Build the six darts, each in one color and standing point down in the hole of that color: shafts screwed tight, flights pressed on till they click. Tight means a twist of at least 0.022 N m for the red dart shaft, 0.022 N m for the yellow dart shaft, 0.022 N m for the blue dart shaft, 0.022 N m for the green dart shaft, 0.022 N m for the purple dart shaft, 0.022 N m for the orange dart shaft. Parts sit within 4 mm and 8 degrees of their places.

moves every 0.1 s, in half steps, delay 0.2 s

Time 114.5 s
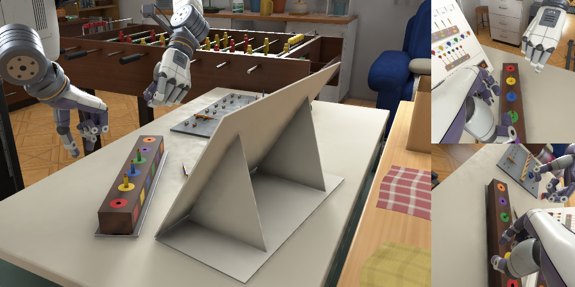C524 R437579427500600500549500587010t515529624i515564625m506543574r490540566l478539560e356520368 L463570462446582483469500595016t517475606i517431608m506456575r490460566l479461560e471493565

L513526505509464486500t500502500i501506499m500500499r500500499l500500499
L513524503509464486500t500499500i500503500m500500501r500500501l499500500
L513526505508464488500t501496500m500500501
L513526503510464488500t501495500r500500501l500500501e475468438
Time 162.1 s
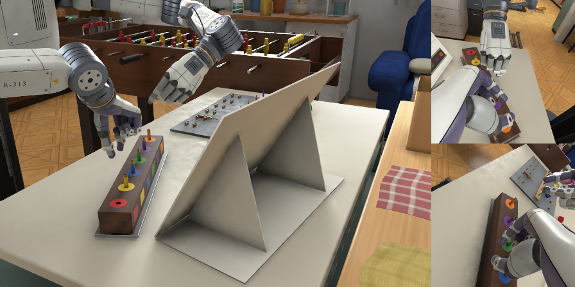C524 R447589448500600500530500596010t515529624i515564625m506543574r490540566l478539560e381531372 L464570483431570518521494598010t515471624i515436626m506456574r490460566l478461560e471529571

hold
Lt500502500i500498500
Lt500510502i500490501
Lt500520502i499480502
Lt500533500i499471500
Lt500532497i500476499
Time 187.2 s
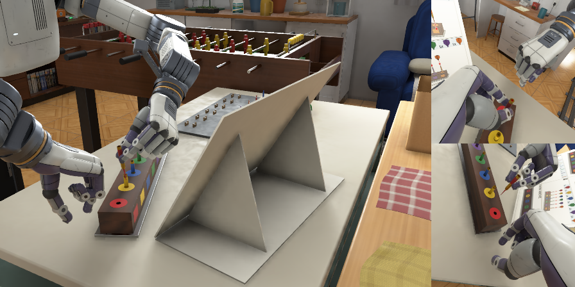C524 R445589388500600501567500575010t515529624i515564625m506543574r490540566l478539560e353521368 L458580417432563462450498586000t515463625i516445626m507456566r490459559l478460554e464545537

R500500500 L500516492
L500506498
hold
hold
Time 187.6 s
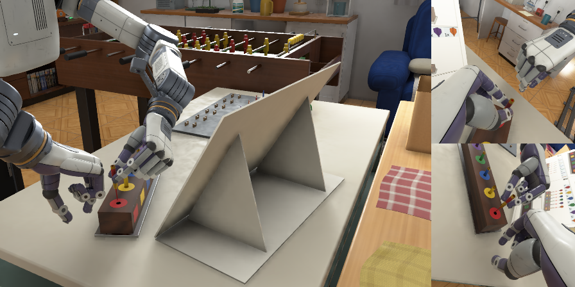C524 R445589388500600501567499575010t515529624i515564625m506543574r490540566l478539560e353521368 L456585411431558457446498584000t515463625i516445626m507456566r490459559l478460554e459550532

L502502502498500500500
L502506502498500502500e502498502
L504512501496498503500e500502502
L504514501e498506500
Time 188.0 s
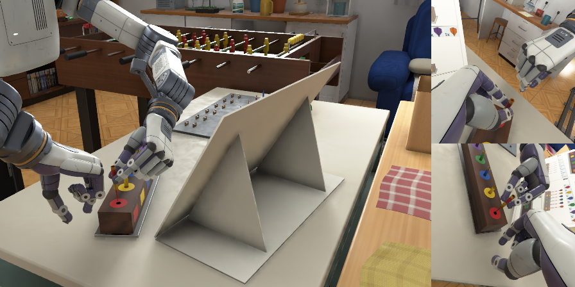C524 R445589388500600501567499575010t515529624i515564625m506543574r490540566l478539560e353521368 L457586411431558456446499584000t515463625i516445626m507456566r490459559l478460554e459551533

L502518502e494510499
L500518500e495508495
L500514500
L500508500
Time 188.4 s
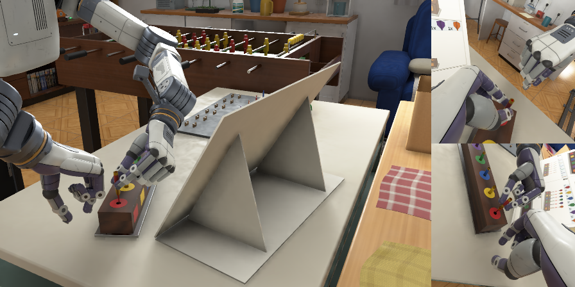C524 R445589388500600501567499575010t515529624i515564625m506543574r490540566l478539560e353521368 L457589411431557455445499584000t515463625i516445626m507456566r490459559l478460554e459552533

hold
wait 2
L498502498
hold
L498506498
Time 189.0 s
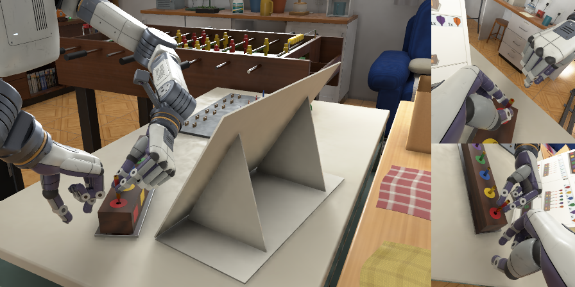C524 R445589388500600501567499575010t515529624i515564625m506543574r490540566l478539560e353521368 L457590411431557455445499584000t515463625i516445626m507456566r490459559l478460554e458553532

L500508500
L500508500
L500506500
hold
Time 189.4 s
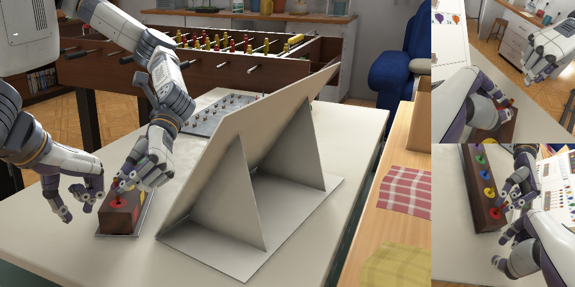C524 R445589388500600501567499575010t515529624i515564625m506543574r490540566l478539560e353521368 L457591411431557455445499584000t515463625i516445626m507456566r490459559l478460554e458553532

hold
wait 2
L502502500500502502500
L502506500
L500512500
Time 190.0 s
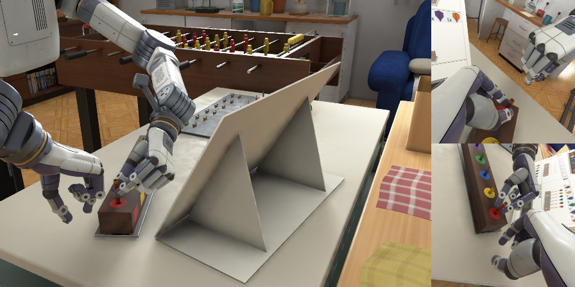C524 R445589388500600501567499575010t515529624i515564625m506543574r490540566l478539560e353521368 L457592411431557455445499584000t515463625i516445626m507456566r490459559l478460554e457554532

L500516500
L500518500
L500514500
L500510500
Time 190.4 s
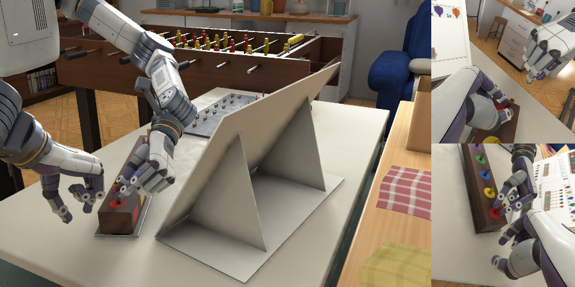C524 R445589388500600501567499575010t515529624i515564625m506543574r490540566l478539560e353521368 L457594411430556456446499584000t515463625i516445626m507456566r490459559l478460554e456555531

L500506500
Li502509497
hold
Lt500495499i501507498
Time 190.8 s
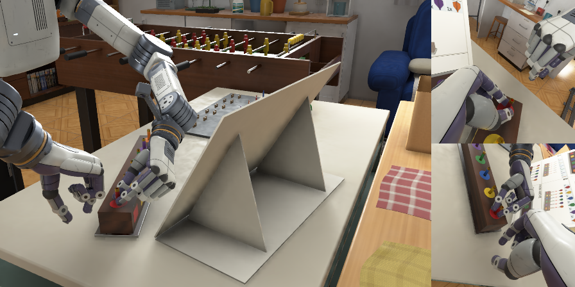C524 R445589388500600501567499575010t515529624i515564625m506543574r490540566l478539560e353521368 L457596411430556456446499584000t515463625i516445626m507456566r490459559l478460554e455557530

Lt500496499i500505498m500500501
Lt500499500i500502500m500500501
Lt500501500i500499500m500500499
Lt500503500i500497500m500500499
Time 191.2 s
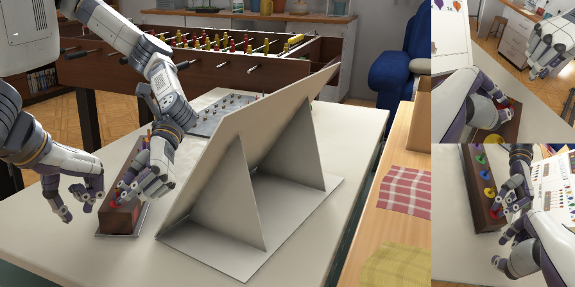C524 R445589388500600501567499575010t515529624i515564625m506543574r490540566l478539560e353521368 L457596411430556456446499584000t515464625i516445626m507456566r490459559l478460554e455557530

Lt500506500i500496499
Lt499510499i498484499m500500504r500500502l500500502
Lt499511499i498484498m500500506r500500503l500501504
Lt499509499i499488497m500500503r500500504
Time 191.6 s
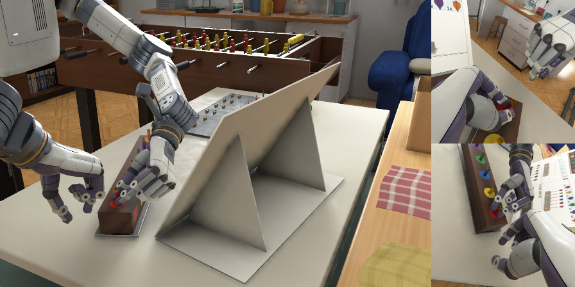C524 R445589388500600501567499575010t515529624i515564625m506543574r490540566l478539560e353521368 L457597411430556456446499584001t516466625i516444627m507456566r490459559l478460554e455557530

Lt500501500m500500502l501501503
Lt500497500i500497499m499500504r500501504l501500502
Lt500492499i500504500m500500502r500501502l501500500
Lt500492499i501506501m500500499r500500498l500499498
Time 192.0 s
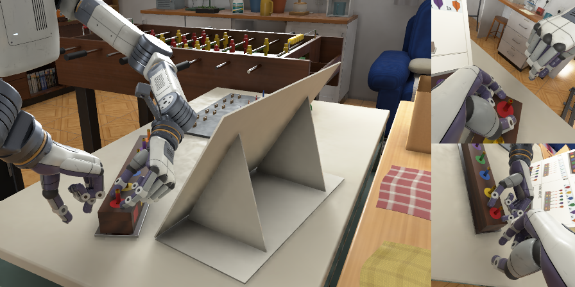C524 R445589388500600501567499575010t515529624i515564625m506543574r490540566l478539560e353521368 L457597411430556456446499584018t515476624i515429624m507457570r490459563l478461558e455557530

Lm500500497l500500497
Lt500498500m500500497
Lt500499500i500502500m500500497r500500497l500500498
Lt499505501i499499501m500500504r500501504l500500503
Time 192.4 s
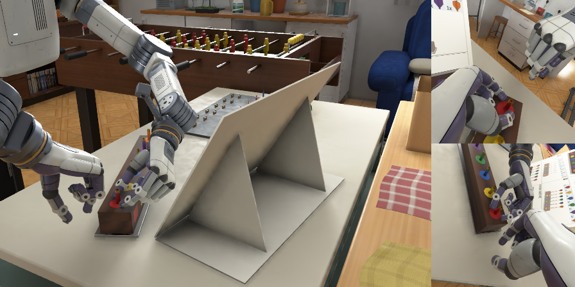C524 R445589388500600501567499575010t515529624i515564625m506543574r490540566l478539560e353521368 L457597411430556456446499584008t516468623i516433624m507457571r490459563l479460557e455557530

Lt499500500i500501500m500500504r500501504l500500503
Lt499503501i499501501m500500505r500500505l500500504
Lt500498500i500502500m500499501r499500501l500500501
Lt500496499i500503499m500499498r499499498l500500498
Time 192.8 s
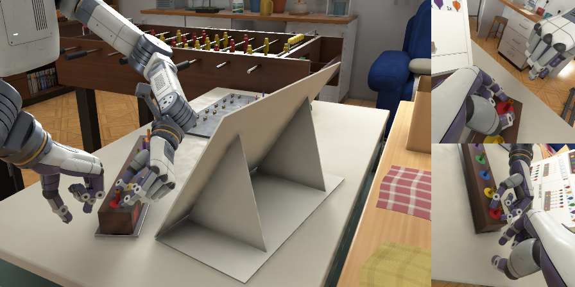C524 R445589388500600501567499575010t515529624i515564625m506543574r490540566l478539560e353521368 L457597411430556456446499584009t515469624i516434625m506457573r491460565l479461558e455557530

Lt500497499i500504499m500500497r500500497
Lt500503501i500499501m500500501r500500501l501500501
Lr500500502l500500502
Li500498501r500500502l500500502
Li499499500r500500501l500500501
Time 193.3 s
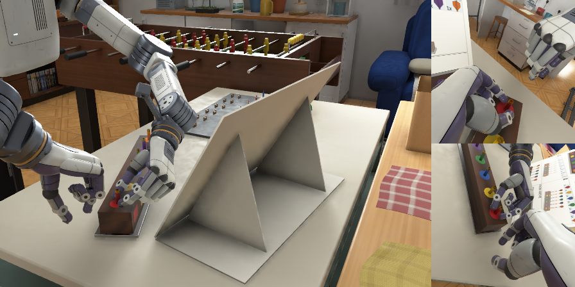C524 R445589388500600501567499575010t515529624i515564625m506543574r490540566l478539560e353521368 L457597411430556456446499584007t515468624i516437625m507457572r490460565l479461558e455557530

L505492503t499502500
L509482506
L517468511t500501500
L521462512t500499500
L519464510
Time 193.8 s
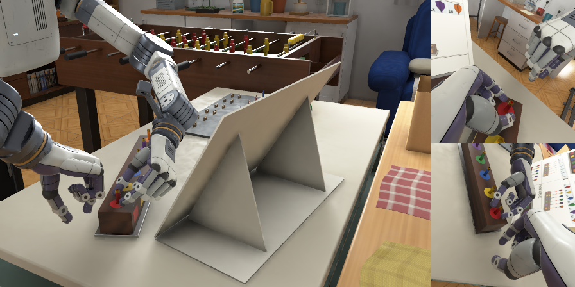C524 R445589388500600501567499575010t515529624i515564625m506543574r490540566l478539560e353521368 L458595411430556456446499584011t515472625i515435626m507456574r490460566l479461560e456556531

L512474508
L505488505
hold
hold
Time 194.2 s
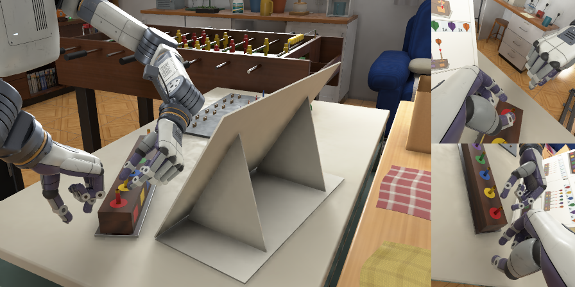C524 R445589388500600501567499575010t515529624i515564625m506543574r490540566l478539560e353521368 L461588413430556456446499584011t515471625i515435626m507456574r490460566l479461560e459552534

L500490500
L500478500e511482502
L500464500e517472505
L500456500
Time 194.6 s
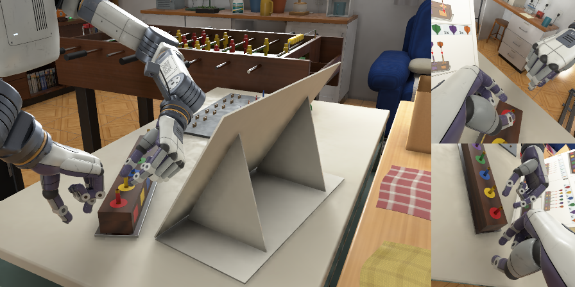C524 R445589388500600501567499575010t515529624i515564625m506543574r490540566l478539560e353521368 L461586414430556456446499584011t515471625i515435626m507456574r490460566l479461560e459552534

L500462500
L500474500
L500488500
hold
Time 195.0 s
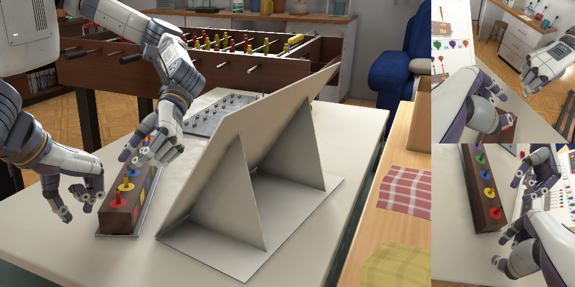C524 R445589388500600501567499575010t515529624i515564625m506543574r490540566l478539560e353521368 L461579414430556456446499584011t515471625i515435626m507456574r490460566l479461560e462547535

hold
B500500499
B499498492
B499494477
B498490460
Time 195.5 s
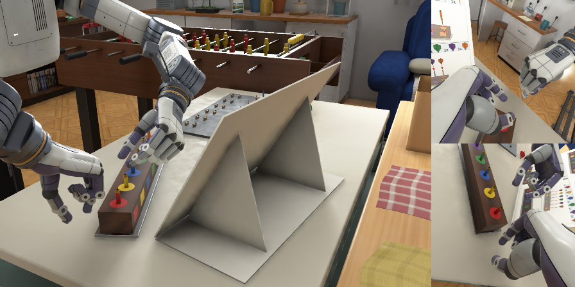C524 R445589388500600501567499575010t515529624i515564625m506543574r490540566l478539560e353521368 L461578414430556456446499584011t515471625i515435626m507456574r490460566l479461560e463546536

B497486445
B498484435
B499482429
B499482428
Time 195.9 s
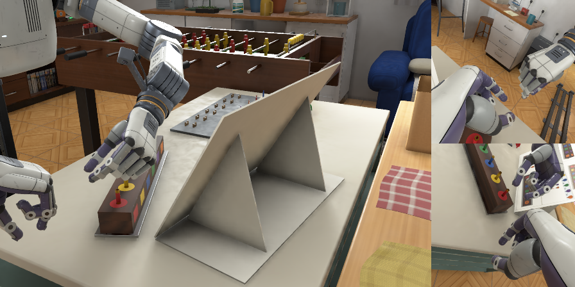C524 R427589374500600500575500566010t515529624i515564625m506543574r490540566l478539560e336521366 L446578397425556465457499590011t515471625i515435626m507456574r490460566l479461560e463546522

B499483432
B500486440
L500498502 B501488451
B502492465
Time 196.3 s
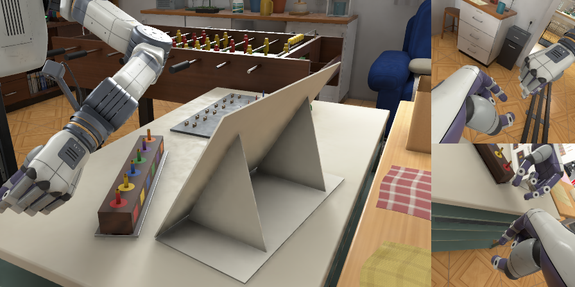C524 R395589355501600501587499549010t515529624i515564625m506543574r490540566l478539560e304521366 L419578374419556481476499597011t515471625i515435626m507456574r490460566l479461560e460546493

B501496482
hold
hold
hold
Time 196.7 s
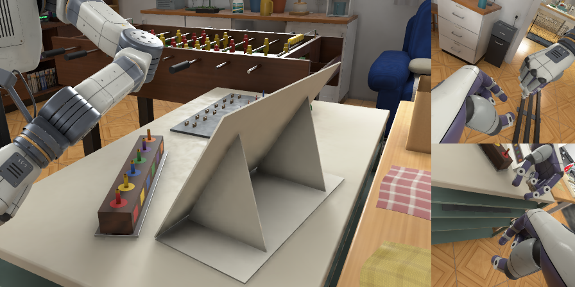C524 R381590349501600501591499541010t515529624i515564625m506543574r490540566l478539560e288521369 L406578366418556488485498599010t515471625i515435626m507456574r490460566l479461560e457546477

hold
hold
hold
hold
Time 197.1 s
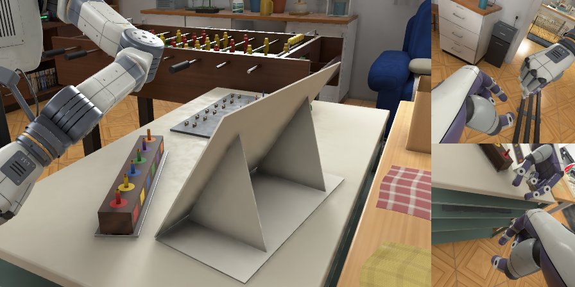C524 R381589350500600501591499542010t515529624i515564625m506543574r490540566l478539560e289521369 L407578367418556488484499599010t515471625i515435626m507456574r490460566l479461560e457546478

hold
hold
R505500503502504500500t500501500i500499500 L506502509502496498500
R510500508506508501500t500504499i500496499r500500499 L513502524502490498500
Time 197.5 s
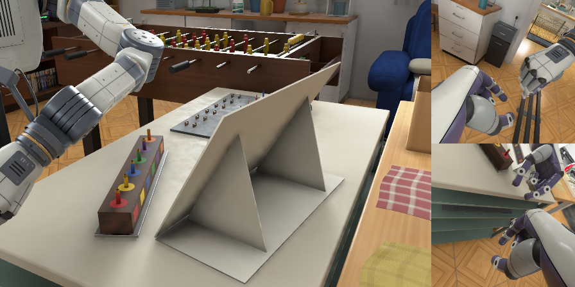C524 R381589350500600501591499542010t515529624i515564625m506543574r490540566l478539560e289521369 L407578367418556488484499599010t515471625i515435626m507456574r490460566l479461560e457546478

R519500514511514502500t500501500i500499500r500499500 L528502547503482495500
R527502521513518503500 L538504566505476493500
R527502523513520503500 L539504570505474493500
R524500519513520503500 L531502563503478493500e549434551
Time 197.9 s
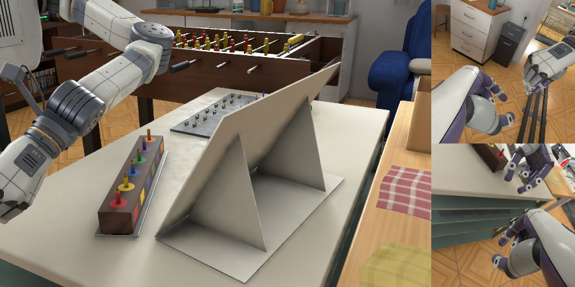C524 R384589352500600506594498535007t515531624i516562625m506543574r490540566l478539560e289521368 L411578373421559481475498597010t515471625i515435626m507456574r490460566l479461560e463543483

R524500517513518503500r500501500 L527502560505480495500e533494561
R529502521517522503500 L533506569505474495500e524554587
R534502528519526502500 L546508582507466493500e518576605
R539502533521530504500 L554506593506462489500e513566610
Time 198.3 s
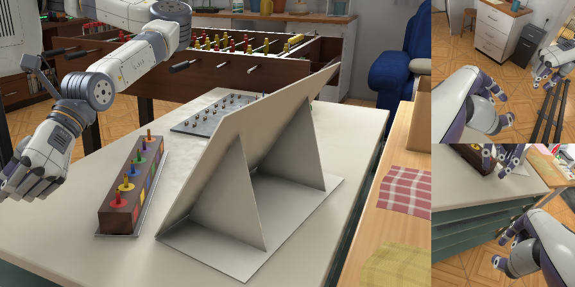C524 R389590357499599516598498521008t515530624i516563625m506543574r490540566l478539560e292523367 L417579386428563470459496591010t515471625i515435626m507456574r490460566l479461560e474532496

R540502535521530504500 L555504597506462489500e510544608
R539502531522530499500 L552504595506462489500
R539504531522532497500 L552506595508462488500
R539504531522532497500 L552508595508462490500
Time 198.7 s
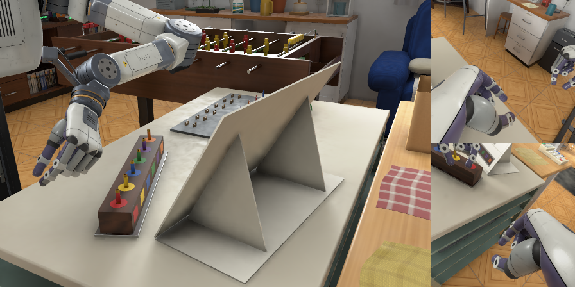C524 R397590364501595531600499500008t515530624i516563625m506543574r490540566l478539560e295525366 L429580405443569456436497577010t515471625i515435626m507456574r490460566l479461560e477545518

R537502533522530496500 L552508595509464492500e499498582
R537504533521530494500 L552508595511464494500
R537504533521532494500 L552508595513462493500
R537504533521532494500 L552510593513462495500
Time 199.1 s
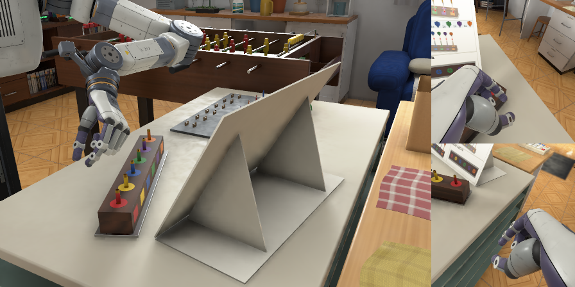C524 R406590371512589544597498478008t515530624i516563625m506543574r490540566l478539560e298526365 L440582425461575446418498557010t515471625i515435626m507456574r490460566l479461560e476548537

R537504533521532494500 L552510593514462497500e491484567
R537504533521532492500 L552510593514462497500e493476565
R536504533520532490500 L552510593514464497500e490472561
R534504536518530488500 L552510591513464495500
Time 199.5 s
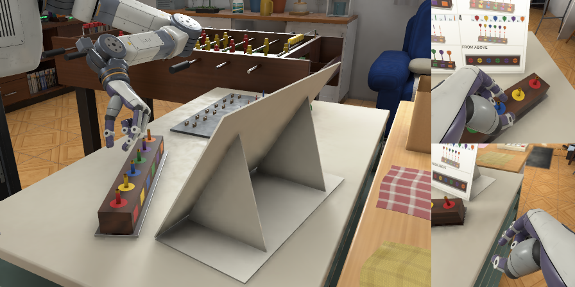C524 R414591378527581552590499456008t515530624i516563625m506543574r490540566l478539560e300528365 L451583444478580444405497532010t515471625i515435626m507456574r490460566l479461560e475546552

R534504536518528486500 L551508589513464495500
R536504537517530484500 L551508589514462497500
R538504535518532486500 L554508591514462499500
R537504533517532484500 L554510591515462501500
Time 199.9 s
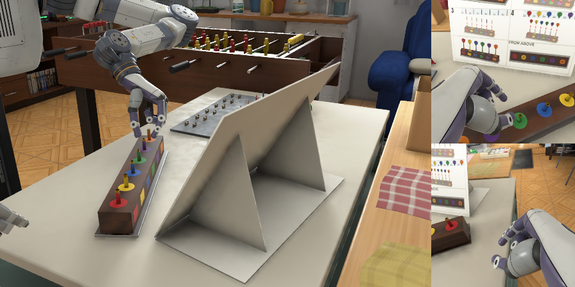C524 R422591386545571555579498438008t515530624i516563625m506543574r490540566l478539560e302534365 L463585463495585448400498506010t515471625i515435626m507456574r490460566l479461560e472541565

R537504533517532482500 L554508591515462501500e485460546
R536506535515532483500 L554508591513462503500
R538504537513532483500 L554506591511462504500
R538504537510532481500 L554508591511464506500
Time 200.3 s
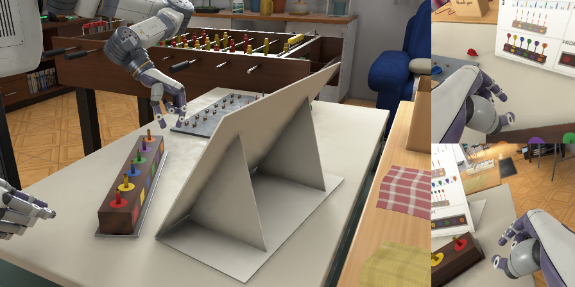C524 R430592393564558551563499422008t515530624i516563625m506543574r490540566l478539560e303553372 L474586483508590456402498479011t515471625i515435626m507456574r490460566l479461560e468534576

R538504537510532480500 L556508591513464505500
R537506539508532478500 L556508593513462505500
R539506539508532478500 L556506593511462506500
R536506537508532480500e540582633 L556506593511462506500
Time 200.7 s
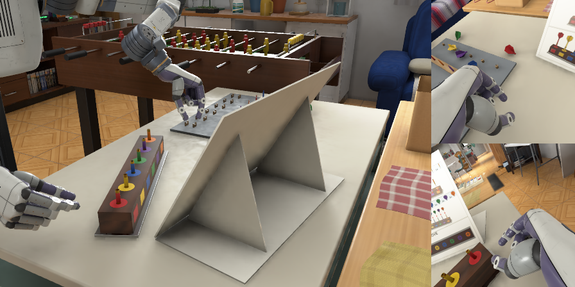C524 R439592400581544539544499410008t515530624i516563625m506543574r490540566l478539560e307575389 L486588502514593467411497454010t515471625i515435626m507456574r490460566l479461560e463526586

R534504534509528482500 L556508591511462506500
R526504529505522487500 L556508591511462506500
R518504519504514491500 L556506591510462508500
R510500510501508496500 L556506591508462511500
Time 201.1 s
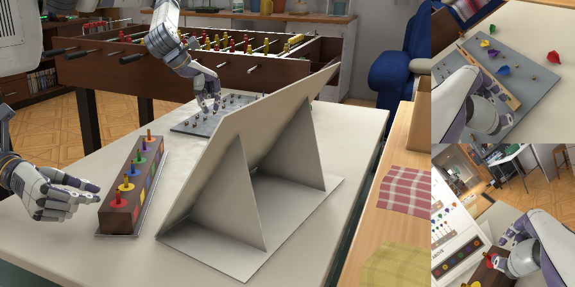C524 R446592407592531523524500403008t515530624i516563625m506543574r490540566l478539560e314592415 L497590522518596479427498431010t515471625i515435626m507456574r490460566l479461560e458519592

L556506591506462511500
L557506590506462511500
L558506592506462511500
L558506592506462511500
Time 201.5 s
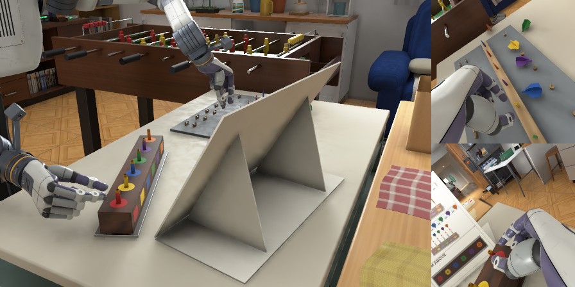C524 R448592408594528518519500402008t515530624i516563625m506543574r490540566l478539560e317596425 L509591541515598488449497414010t515471625i515435626m507456574r490460566l479461560e455515595

L558506594504462511500
L556508593504462511500
L556508593504462511500
L555508587504466511500
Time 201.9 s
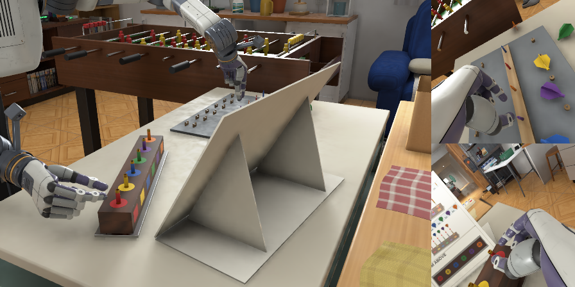C524 R448592409594528518519500402008t515530624i516563625m506543574r490540566l478539560e317596425 L520593561509599495474497403010t515471625i515435626m507456574r490460566l479461560e455515595

L551506579506468509500
L540504563506474507500
L525502544503482504500
L515502523502490502500
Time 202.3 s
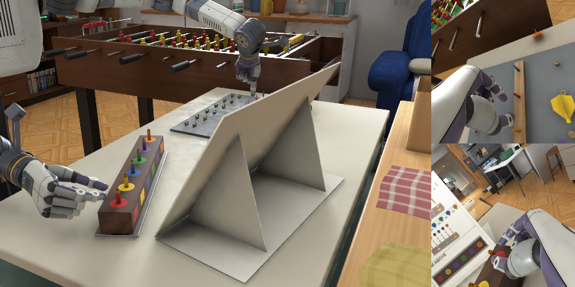C524 R448592409594528518519500402008t515530624i516563625m506543574r490540566l478539560e317596425 L531594579501600499499499400010t515471625i515435626m507456574r490460566l479461560e459519591

L506500511
hold
hold
hold
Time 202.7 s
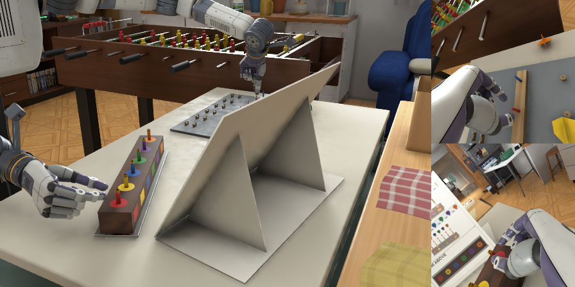C524 R448592408594528518519500402008t515530624i516563625m506543574r490540566l478539560e317596425 L534594583500600500505500400010t515471625i515435626m507456574r490460566l479461560e461522588

L500508500
L500516500
L500526500e509502492
L500530500
L500526500
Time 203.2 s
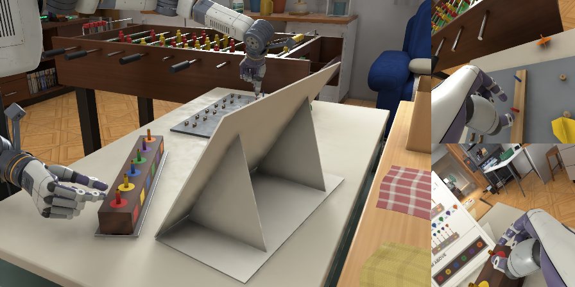C524 R448592408594528518519500402008t515530624i516563625m506543574r490540566l478539560e317596425 L534596583500600500505500400010t515471625i515435626m507456574r490460566l479461560e462522588

L498522500
L500514500
L500508500
hold
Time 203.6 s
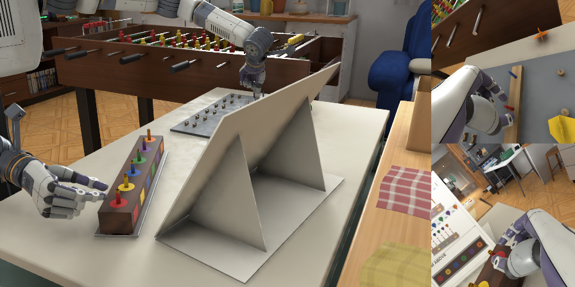C524 R448592408594528518519500402008t515530624i516563625m506543574r490540566l478539560e317596425 L533601583500600500505500400010t515471625i515435626m507456574r490460566l479461560e463523587

hold
hold
Lt500494500i501506500
hold
Li501506500
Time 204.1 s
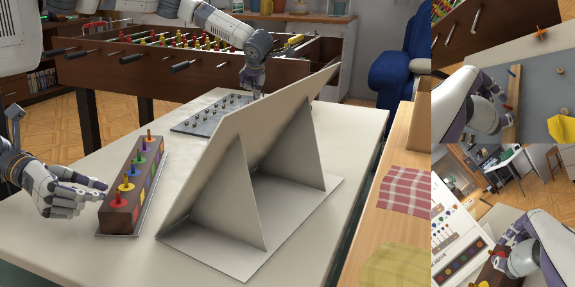C524 R448592408594528518519500402008t515530624i516563625m506543574r490540566l478539560e317596425 L533602583500600500505500400010t515471625i515435626m507456574r490460566l479461560e463524586

Lt500495500i501506500
Lt500495500i501506500
Lt500495500i501506500
Lt500495500i500506500
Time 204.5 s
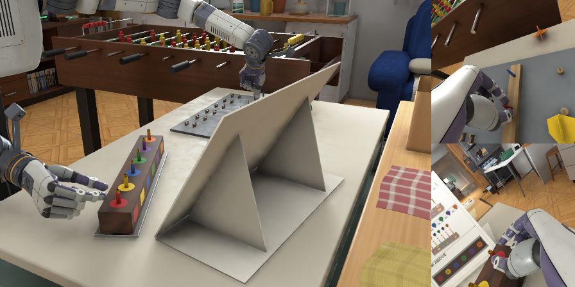C524 R448592408594528518519500402008t515530624i516563625m506543574r490540566l478539560e317596425 L533602583500600500505500400000t515464625i516443626m507456574r490460566l479461560e463524586

Lt500496498i500505498
Lt501492497i501509496m500500497r500500497l500500497
Li501507497l501500497
Li501505498m500500497r500500497
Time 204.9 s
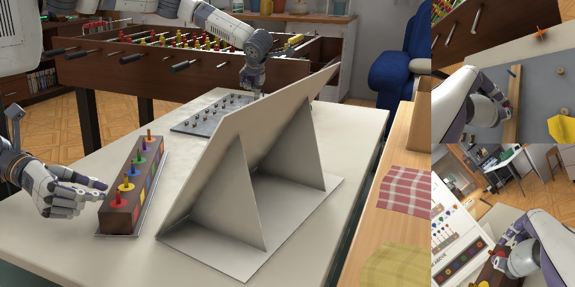C524 R448592408594528518519500402008t515530624i516563625m506543574r490540566l478539560e317596425 L533602583500600500505500400000t515463625i516447626m507456574r490460566l479461560e463524586

L500496498i501503498m500500497r500500497l501499498
L500486498i501503498m500500497r500500497l500500498
L500476500
L500470500i500503498m500500497r500500497l500500498
